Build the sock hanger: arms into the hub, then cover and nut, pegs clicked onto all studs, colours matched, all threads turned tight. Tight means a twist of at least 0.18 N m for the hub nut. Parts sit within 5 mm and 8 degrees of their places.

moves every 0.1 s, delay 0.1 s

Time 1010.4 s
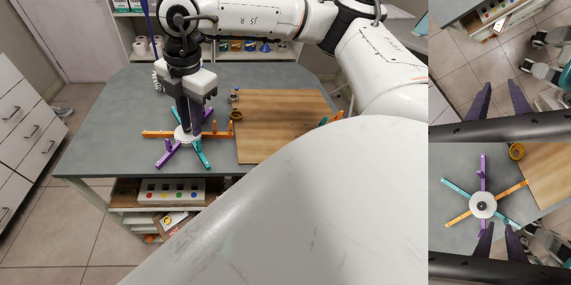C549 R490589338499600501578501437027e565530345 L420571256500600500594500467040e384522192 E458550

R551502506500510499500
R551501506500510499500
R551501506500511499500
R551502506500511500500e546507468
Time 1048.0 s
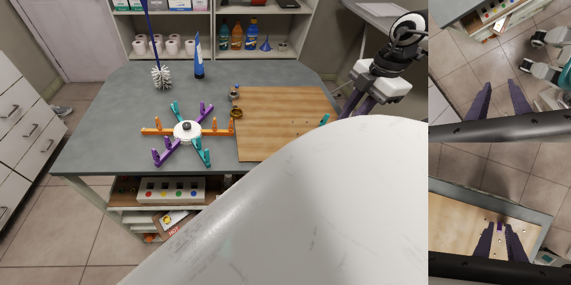C549 R602601355500600500517500401027e626529284 L420569256500600500594500467040e384520192 E458550

hold
hold
hold
R500494500
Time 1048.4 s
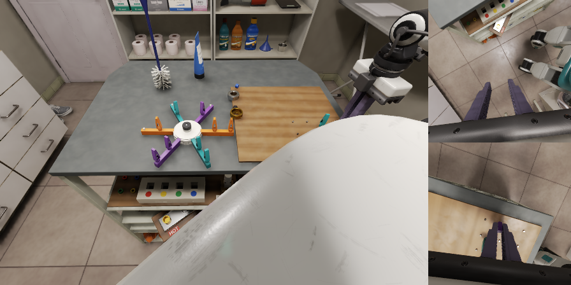C549 R602601355500600500517500401010e626529284 L420569256500600500594500467040e384520192 E458550

R500484500
R495473501500498500500
R485465504500496500500e498500511
R471469508500494500500e495502521 Le500501500
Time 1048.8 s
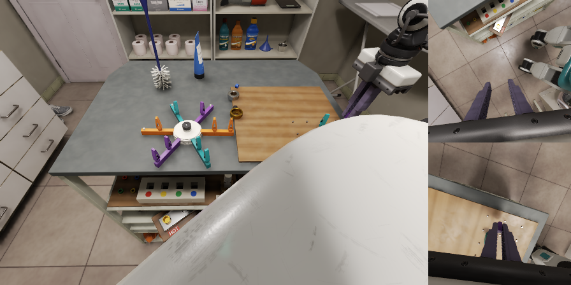C549 R601593355500600500519500402010e626528284 L420569256500600500594500467040e384520192 E458550

R459482512500491500500
R451495512499488500500
R448500514500488500500
R447503514500488500500
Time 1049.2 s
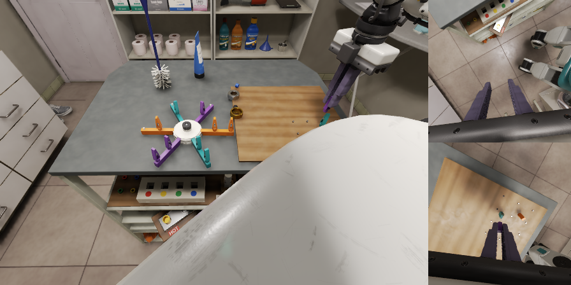C549 R582585360501600500533500406010e623528296 L420568256500600500594500467040e384520192 E458550

R447504514500488501500
R447504514500488501500
R448503514500488501500
R448503514501487500500
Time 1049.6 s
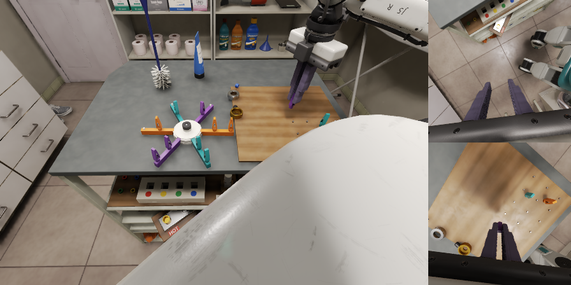C549 R558587367500600499550499413010e613529313 L420568256500600500594500467040e384520192 E458550

R448504514501487500500
R448504514500488500500
R448503514500488501500e462504530
R448503514501488501500e460502527
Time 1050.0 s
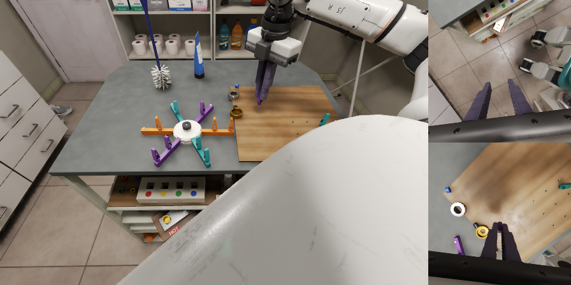C549 R535588373501600499566499425010e598533330 L420568256500600500594500467040e384520192 E458550

R448504513501488501500e457503524
R448503514501488500500e454505522
R449503514501488500500e453502518
R455502512501489500500
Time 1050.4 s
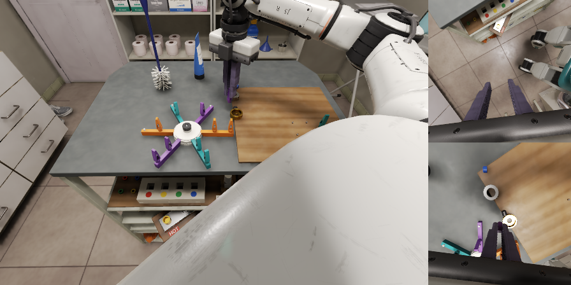C549 R512590379501600500579499438010e578535341 L420569255500600500594500467040e384520192 E458550

R466502508500492501500
R480502506501495501500
R492501503
hold
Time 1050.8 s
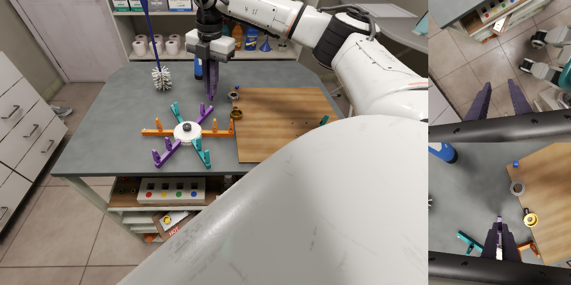C549 R499592382500600500585500447010e564536345 L420570256500600500594500467040e384521192 E458550

hold
hold
R500506499
R500511498
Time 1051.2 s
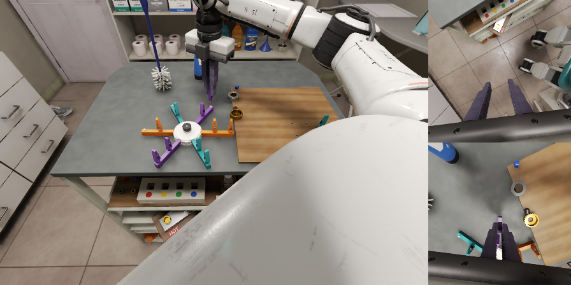C549 R499592383500600501585500447010e564536345 L420570256500600500594500467040e384521192 E458550

R500512499
R500511500
R500512500
R500514500
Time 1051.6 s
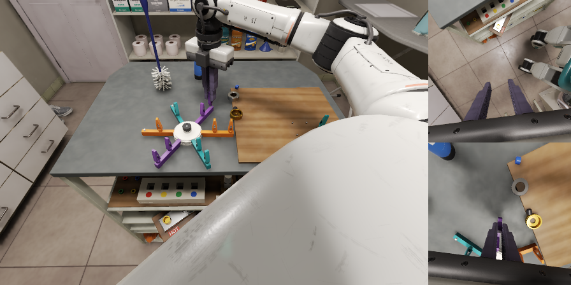C549 R499598382500600501585500447010e564538345 L420570256500600500594500467040e384521192 E458550

R500517500
R501523500
R501523500
hold
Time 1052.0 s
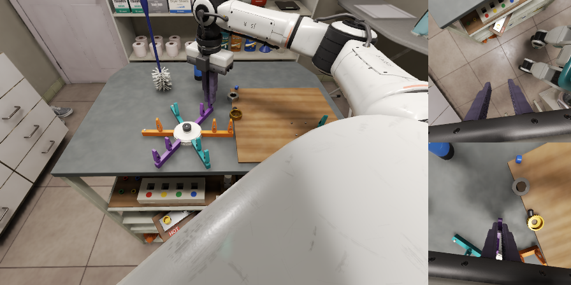C549 R499600383499600502585502447010e564540346 L420570256500600501594500467040e384521193 E458550

hold
hold
R501510500
R501502500498500499514
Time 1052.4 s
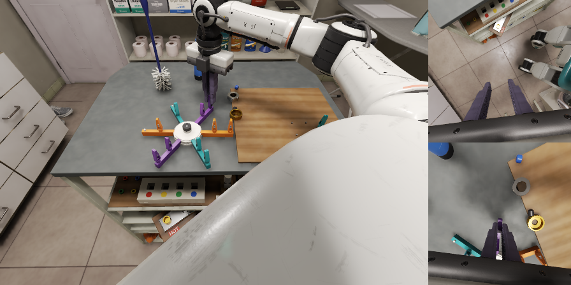C549 R499600383499600502585501447010e564540346 L420570256500600500594500467040e384521193 E458550

R501501500
hold
R500501499
hold
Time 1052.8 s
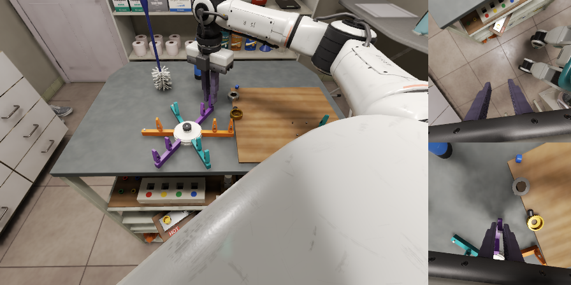C549 R499600382500600500585500447024e564539345 L420570256500600500594500467040e384521192 E458550

hold
R500498500
R500490500
R501480500500500500503
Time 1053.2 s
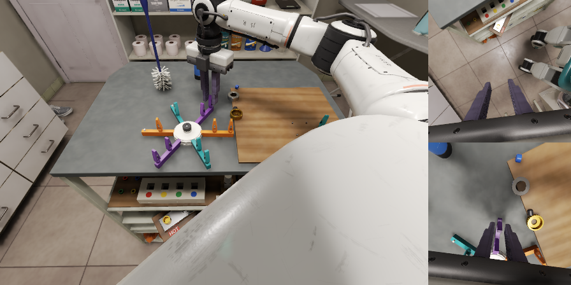C549 R499599382500600500585500447024e564539345 L420570256500600500594500467040e384521192 E458550

R508472498500499500500
R517471496500497500500
R531481493500495500500
R543494490500494500500
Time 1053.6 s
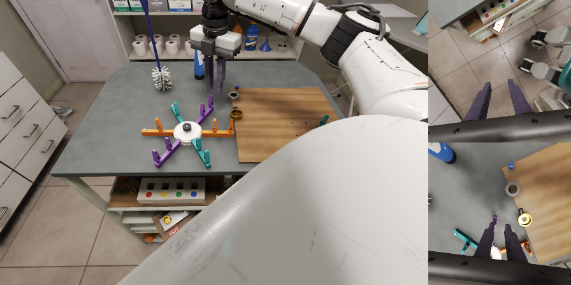C549 R505588381500600500587500450027e567536344 L420570256500600500594500467040e384521192 E458550

R549501488500493500500
R549502488499493500500
R549502488499493500500
R549502488499493499500
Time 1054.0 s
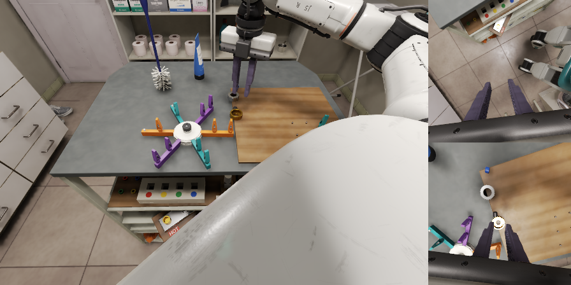C549 R526588376499600501591501459027e586535337 L420570256501600500594500467040e384521192 E458550

R549502488500493499500
R548502488500493500500
R549502488499493500500
R549501488499493500500
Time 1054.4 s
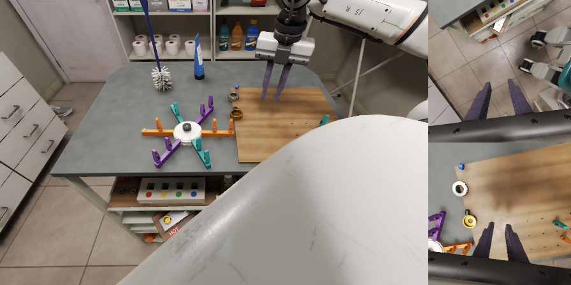C549 R548589370500600501595501469027e604532325 L420570256501600500594500467040e384521192 E458550

R549501488499493499500e527494467
R548502488500493499500
R548502489500493500500
R548503489499493500500
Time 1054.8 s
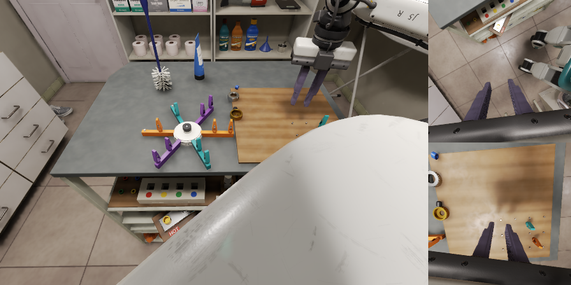C549 R569589365500600500598500480027e616529309 L420570256500600500594500467040e384521192 E458550

R545506490500494499500
R539511490500495499500
R525517494e506500484
R511523497500498500500e502502494
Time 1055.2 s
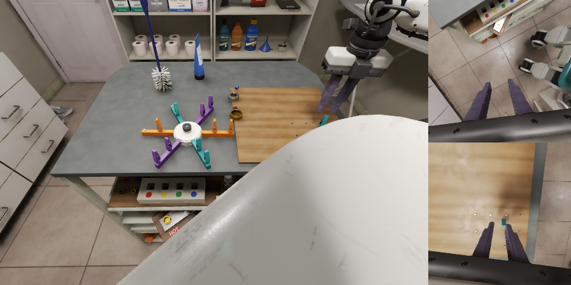C549 R588593360500600500599500488027e623526295 L420570256500600500594500467040e384521192 E458550

R503524500e500502500
R501519500500500499500
R499510500
hold
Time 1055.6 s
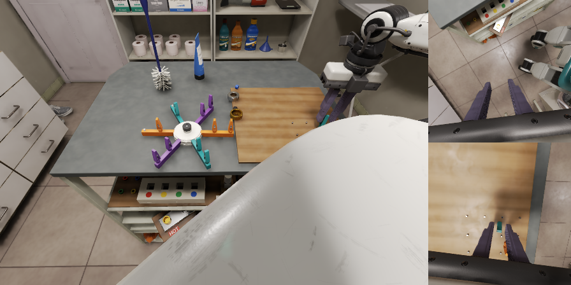C549 R589602360500600500599500490027e623526294 L420570256500600500594500467040e384521192 E458550

hold
R500500500
R500500500500500500473
hold
hold
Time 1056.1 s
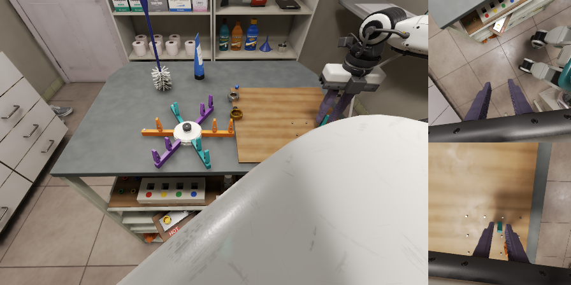C549 R589602360500600500599500490025e623526294 L420570256500600500594500467040e384521192 E458550

hold
R500499500
R500490500
R496481501500499500500
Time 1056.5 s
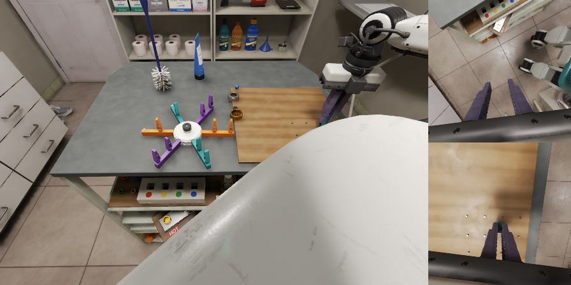C549 R589602360500600500599500490010e623526294 L420570256500600500594500467040e384521192 E458550

R477480504500497500500
R456484508500494500500
R447489510499493500500
R446493511500493500500
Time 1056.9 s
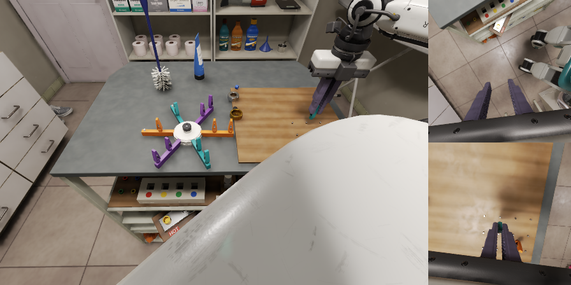C549 R576593363500600500600500496010e621526300 L420570256500600500594500467040e384521192 E458550

R447494510500493500500
R447493510500493501500
R447493510500493501500
R447494510500492500500
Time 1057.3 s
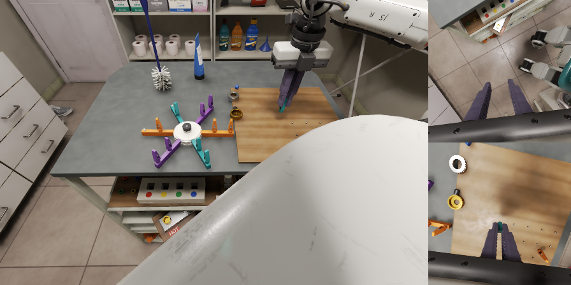C549 R552590367500600500600500507010e611530317 L420570256500600500594500467040e384521192 E458550

R447493510501492500500
R447493510501493501500e462505531
R448493510500493501500e459502529
R448493510500493500500
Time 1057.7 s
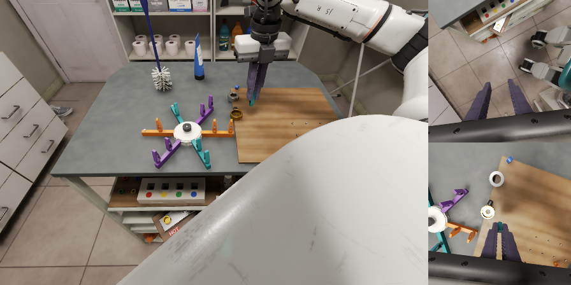C549 R529588372500600500598500518010e594534332 L420570256500600500594500467040e384521192 E458550

R447493510501493500500
R447494510501492501500
R447494510500492501500
R447493510500493500500
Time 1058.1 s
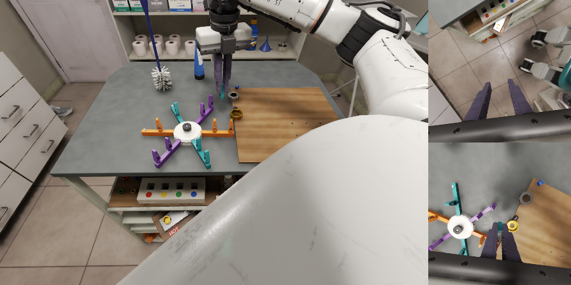C549 R505585376500600499595500530010e573534343 L420570256500600500594500467040e384521192 E458550

R448493510501493500500
R448494510501493501500
R448495511501493501500
R450499510501493501500
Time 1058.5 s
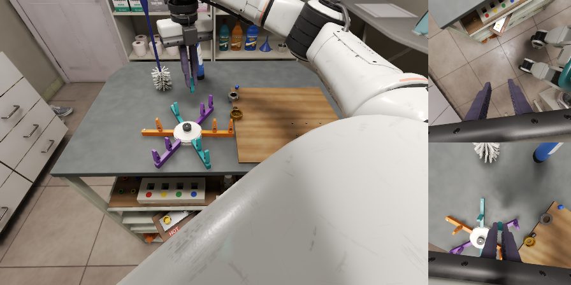C549 R482582380500600499592500540010e549532346 L420570256500600500594500467040e384521192 E458550

R460510508502494501500
R472521506502496500500
R485525504
R494522502
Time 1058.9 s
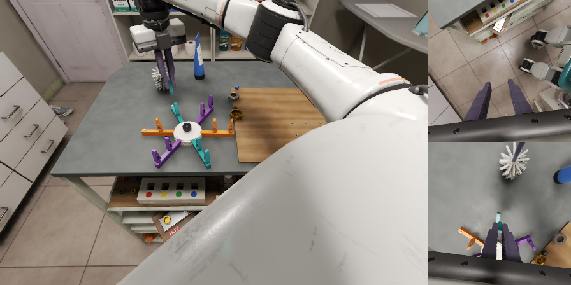C549 R466587383501600500588499547010e529531343 L420570256500600500594500467040e384521192 E458550

R499513501500500501500
hold
hold
hold
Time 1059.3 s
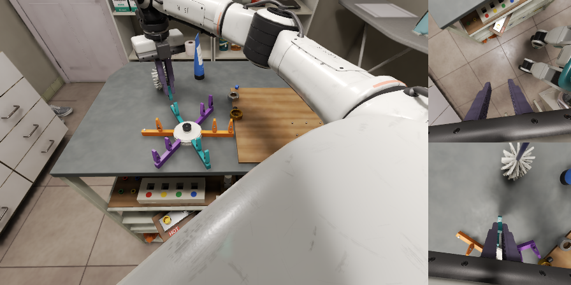C549 R465592384500600500588500547010e528534343 L420570256500600500594500467040e384521192 E458550

R500505500
R500511499
R500513499
R501512500
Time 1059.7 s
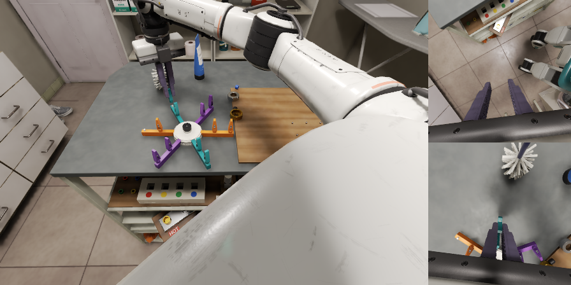C549 R465595383500600500588500547010e528535343 L420570256500600500594500467040e384521192 E458550

R501512500
R500513500
R500518500
R500526500
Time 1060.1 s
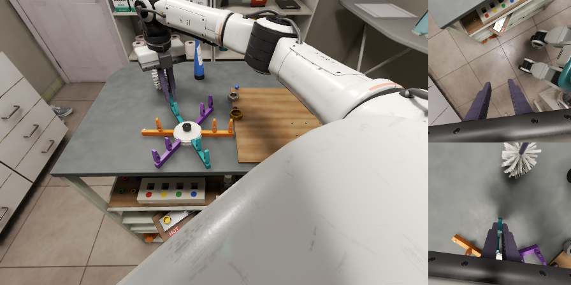C549 R465599384499600501588500547010e529538344 L420570256500600500594500467040e384521192 E458550

R500526500
R500525500
hold
hold
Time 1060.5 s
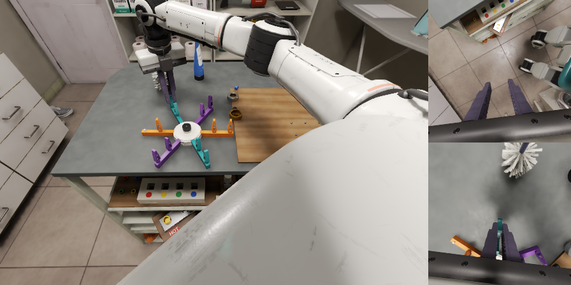C549 R465600384500600501588500547010e528538344 L420570256500600501594500467040e383521193 E458550

R500512500
R500503500499500499514
R500501500
hold
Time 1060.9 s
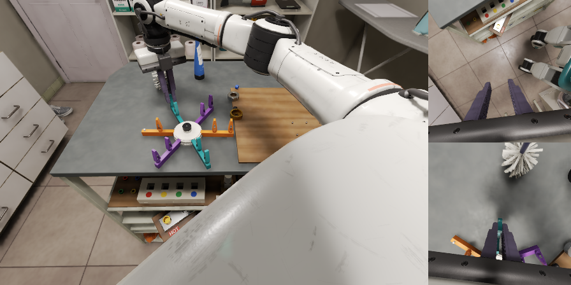C549 R465600383501600501588499547010e529538343 L420570256500600500594500467040e384521192 E458550

R501501500
hold
hold
R499498500
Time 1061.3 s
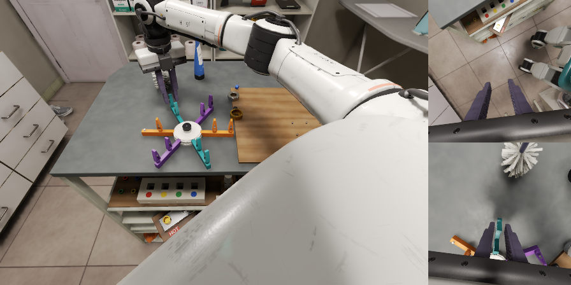C549 R466600383500600500588499547024e529538343 L420570256500600500594500467040e384521192 E458550

R500489500
R501479499500500500503
R510472497500502500500
R521470494500505500500
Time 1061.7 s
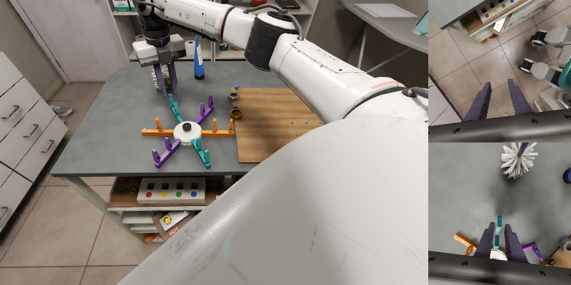C549 R466594383500600500589499546024e529536343 L420570256500600500594500467040e384521192 E458550

R535481490499508501500
R545495487499510500500
R551502486499511500500
R551502485499511500500
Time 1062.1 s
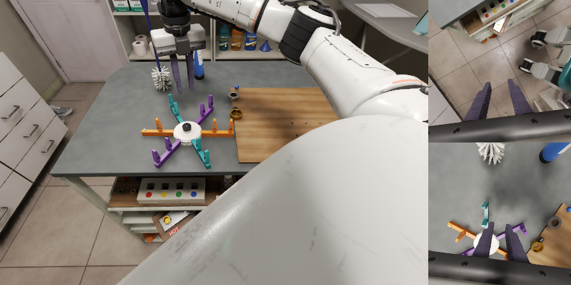C549 R482587378500600501594500535027e546534346 L420570256501600500594500467040e384521192 E458550

R551502485499511499500
R551502485499512499500
R551503485499512500500
R551502485499511500500
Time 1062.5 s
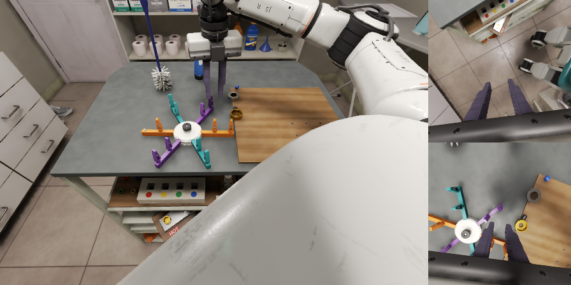C549 R505588372500600501598500517027e570536344 L420570256501600500594499467040e384521192 E458550

R551502485499511499500
R551502485499512499500
R551502485499512500500
R551501485499511500500
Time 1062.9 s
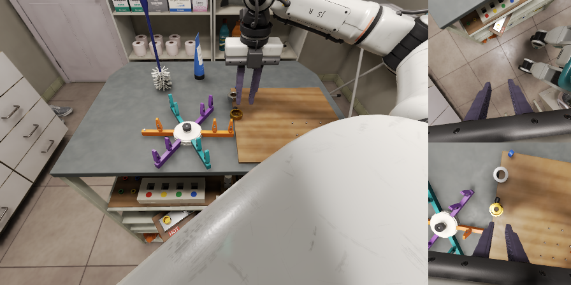C549 R528588365500600501600500500027e592534334 L420570256501600500594499467040e384521192 E458550

R551501486499511500500
R550502486499511500500
R550502485499511499500e533491460
R551501485500511499500e528495459
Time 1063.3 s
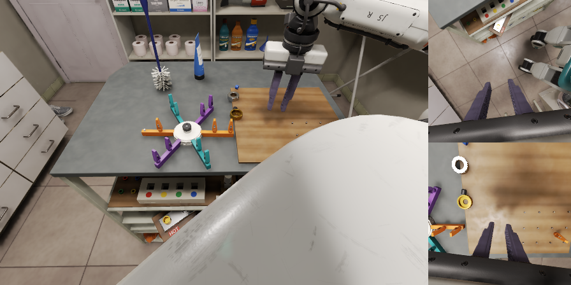C549 R550589359499600500598501482027e610530318 L420570256501600500594500467040e384521192 E458550

R551501486500511500500
R550501486499512500500
R550501485499511499500
R550502486500511499500
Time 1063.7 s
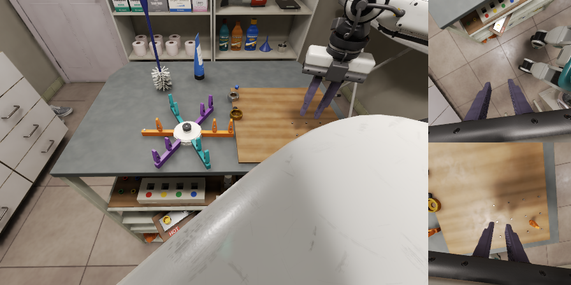C549 R573589352499600500594501465027e622527298 L420570256500600500594500467040e384521192 E458550

R548505487500511499500e511499460
R544508488500510500500
R529517492500506500500
R513524496500503499500
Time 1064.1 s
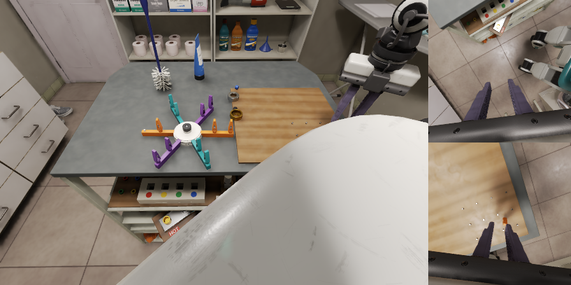C549 R593593347499600501587501451027e626526280 L420570256500600500594500467040e384521192 E458550

R503525499
R500520500
R500511500
hold
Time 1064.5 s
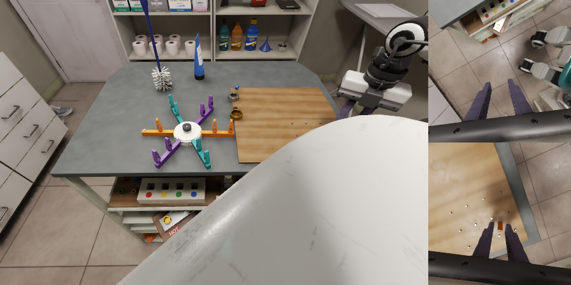C549 R594602346500600500587500450027e627526278 L420570256500600500594500467040e384521192 E458550

hold
hold
R500500500500500500473
hold
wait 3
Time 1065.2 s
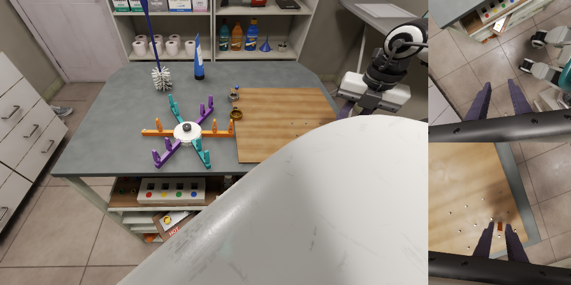C549 R595603346500600500587500450025e627526278 L420570256500600500594500467040e384521192 E458550

hold
R500495500
R500485500
R488480501500503500500e499502506
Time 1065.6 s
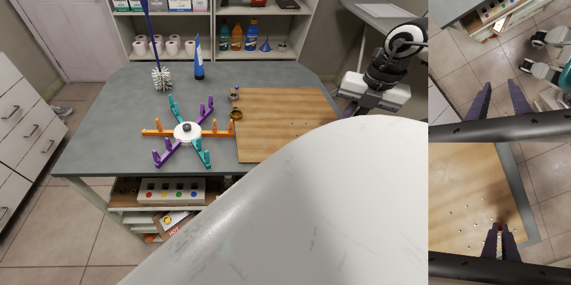C549 R594602346500600500587500450010e627525278 L420570256500600500594500467040e384521192 E458550

R466481502499507500500
R451486503499509500500
R448490503500510500500
R448492502500511501500
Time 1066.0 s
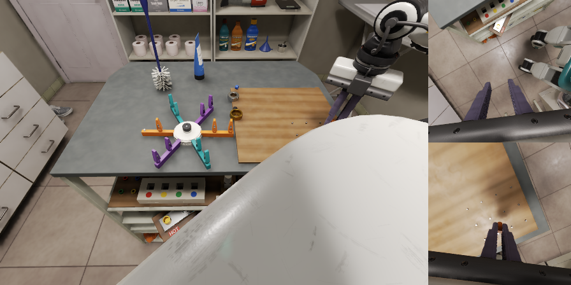C549 R582594347501600500582499443010e625525286 L420570256500600500594500467040e384521192 E458550

R448492502500511501500
R447493503500511501500
R448493503500511500500
R448492503500511500500
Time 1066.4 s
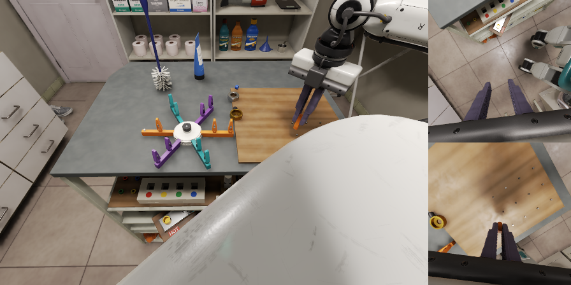C549 R559590348500600500571500430010e619527304 L420570256500600500594500467040e384521192 E458550

R448492503500511501500
R448493503500511501500
R448493503500511501500
R448492503500511500500
